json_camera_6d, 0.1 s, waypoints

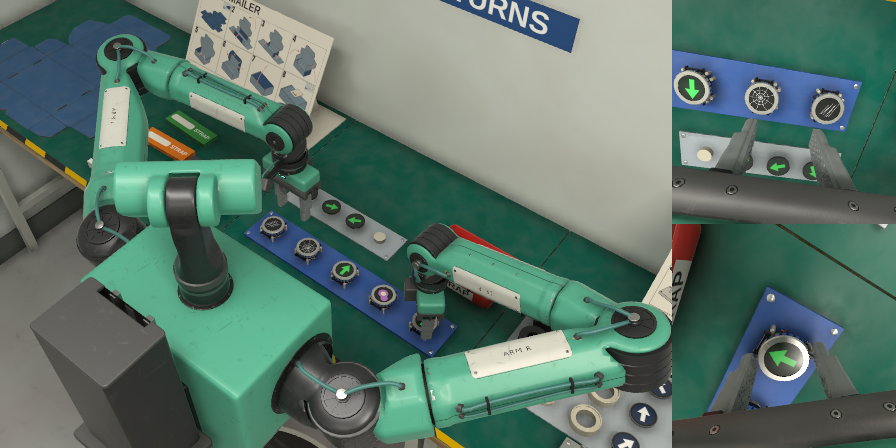R 172 183 1427, 2 67 74, -2 74 -67, 57. L -86 -35 1503, 1 66 75, -76 -48 44, 53. Base. Camera 1226, -2 -67 -74
{"right": {"position": [0.172, 0.183, 1.427], "rotation": [1.000, 0.001, -0.025, -0.017, 0.743, -0.669], "gripper": 0.057}, "left": {"position": [-0.086, -0.035, 1.503], "rotation": [-0.647, 0.575, -0.501, -0.762, -0.478, 0.436], "gripper": 0.053}, "base": [0.000, 0.000, 0.000]}

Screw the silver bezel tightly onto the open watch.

{"right": {"position": [0.172, 0.183, 1.427], "rotation": [0.874, -0.372, 0.313, 0.486, 0.643, -0.592], "gripper": 0.056}, "left": {"position": [-0.086, -0.036, 1.502], "rotation": [-0.647, 0.575, -0.501, -0.762, -0.478, 0.436], "gripper": 0.053}, "base": [0.000, 0.001, 0.000]}
